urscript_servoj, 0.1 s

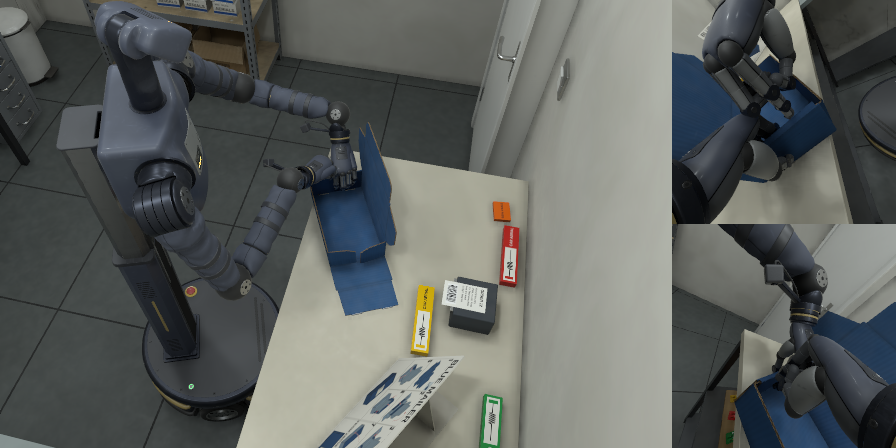R joints 15 4 -52 102 5 -52 12, 442 140 95, 23 24 -94, 66 67 34, 0, tips 21 44 80, 17 47 124, 6 44 74, -10 40 66, -22 39 60. L joints 30 34 -40 80 82 -72 -72, 492 155 35, 0 -7 -100, 1 100 -7, 3, tips 15 -38 123, 21 -56 124, 4 -56 123, -12 -55 120, -27 -58 108. Torso joints 824. Base. Camera 303 -999 1437, 9 58 -81, 99 -15 1
servoj([0.2594, 0.0696, -0.9123, 1.7783, 0.0815, -0.9048, 0.2083]) # right
rq_move(255) # right
set_thumb([0.021, 0.044, 0.080]) # right
set_index([0.017, 0.047, 0.124]) # right
set_middle([0.006, 0.044, 0.074]) # right
set_ring([-0.010, 0.040, 0.066]) # right
set_little([-0.022, 0.039, 0.060]) # right
servoj([0.5296, 0.5866, -0.7029, 1.4047, 1.4353, -1.2496, -1.2553]) # left
rq_move(247) # left
set_thumb([0.015, -0.038, 0.123]) # left
set_index([0.021, -0.056, 0.124]) # left
set_middle([0.004, -0.056, 0.123]) # left
set_ring([-0.012, -0.055, 0.120]) # left
set_little([-0.027, -0.058, 0.108]) # left
set_torso([0.824])
set_base([0.000, 0.000, 0.0000])

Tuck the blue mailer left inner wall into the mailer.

servoj([0.2542, 0.0686, -0.9173, 1.7233, 0.0803, -0.8754, 0.2049]) # right
set_index([0.017, 0.048, 0.125]) # right
set_ring([-0.010, 0.040, 0.067]) # right
servoj([0.5325, 0.5784, -0.7048, 1.3813, 1.4416, -1.2534, -1.2734]) # left
rq_move(254) # left
set_thumb([0.014, -0.067, 0.109]) # left
set_index([0.019, -0.034, 0.112]) # left
set_middle([0.004, -0.050, 0.121]) # left
set_ring([-0.011, -0.053, 0.119]) # left
set_torso([0.823])
set_base([0.000, 0.000, 0.0002])
